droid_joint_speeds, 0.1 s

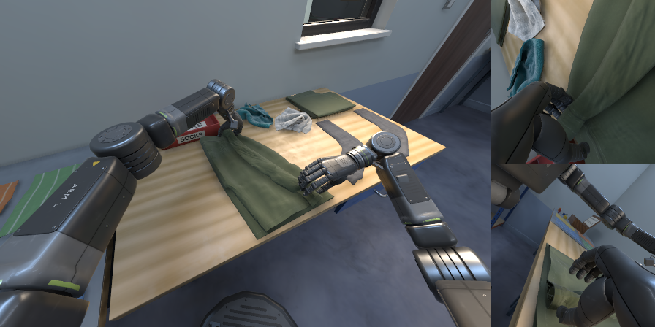R joints 55 31 -27 78 115 -104 -77, 464 -151 843, -19 49 -85, -39 76 53, 52, tips 15 13 124, 21 80 125, 4 80 125, -13 81 121, -28 83 109. L joints 97 14 -85 44 72 -67 -30, 729 169 838, 11 50 -86, -61 71 34, 52, tips 15 -13 124, 21 -81 125, 4 -81 125, -12 -81 122, -27 -83 109. Torso joints 184. Base. Head 7 37. Camera 161 10 1267, 68 10 -73, 12 -99 -2

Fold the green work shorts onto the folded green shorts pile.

[0.02, -0.01, 0.00, -0.02, 0.00, -0.01, 0.00, 0.45, 0.000, 0.000, 0.000, 0.000, 0.000, 0.000, 0.000, 0.000, 0.000, 0.000, 0.000, 0.000, 0.000, 0.000, 0.000, 0.00, -0.03, 0.01, -0.03, 0.00, 0.00, -0.01, 0.46, 0.000, 0.000, 0.000, 0.000, 0.000, 0.000, 0.000, 0.000, 0.000, 0.000, 0.000, 0.000, 0.000, 0.000, 0.000, 0.000, 0.000, 0.000, 0.00, 0.00, 0.00]
